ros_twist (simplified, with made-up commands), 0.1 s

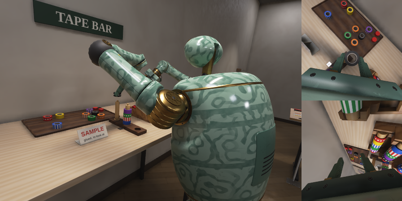R 699 -92 186, 29 67 -69, -83 -18 -53, 52. L 575 166 167, 36 36 -86, 70 -71 0, 41. Base. Camera -224 604 345, 74 -63 -22, -63 -77 8

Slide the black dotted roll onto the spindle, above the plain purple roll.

right_twist: {linear: {x: 0.000, y: 0.000, z: 0.000}, angular: {x: 0.00, y: 0.00, z: 0.00}}
right_gripper: {position: 0.052}
left_twist: {linear: {x: -0.235, y: -0.017, z: 0.019}, angular: {x: 0.00, y: 0.00, z: 0.00}}
left_gripper: {position: 0.036}
cmd_vel: {linear: {x: 0.000, y: 0.000}, angular: {z: 0.00}}
